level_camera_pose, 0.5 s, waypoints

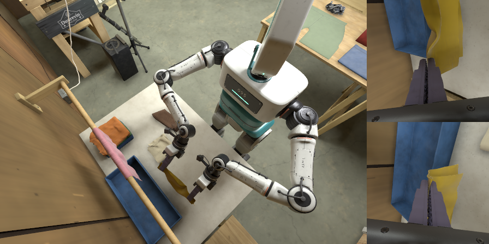R -142 977 193, -50 71 -50, 50 71 50, 3. L -2 978 51, -50 71 -49, 51 71 49, 2. Base. Camera 1152, -3 91 42, 100 4 0
R465744298450571450550571550003 L500745263450571451551571549002 B500500500

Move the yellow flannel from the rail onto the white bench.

R466758299450570450550571549000 L501759264449571450551571549000
